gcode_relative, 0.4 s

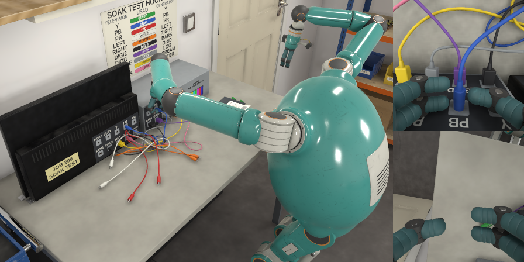R 342 -405 1051, 10 2 -99, -25 97 -1, 26, tips 0 -22 130, 12 21 131, -12 21 130. L 642 113 933, 9 -3 -100, 3 100 -2, 19, tips 0 19 130, 12 -17 131, -12 -18 131. Base. Camera -332 1072 1785, 51 -64 -57, -78 -63 1

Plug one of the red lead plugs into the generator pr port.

T1 G91 G1 X0.0 Y0.0 Z0.0 A0.0 B0.0 C0.0 S26.4
T2 G91 G1 X-41.8 Y5.7 Z19.7 A-0.2 B0.7 C10.2 S26.0
T2 M100 (thumb) 0.0 1.6 -0.1
T2 M100 (index) 0.0 -1.7 0.0
T2 M100 (middle) 0.0 -1.6 0.0
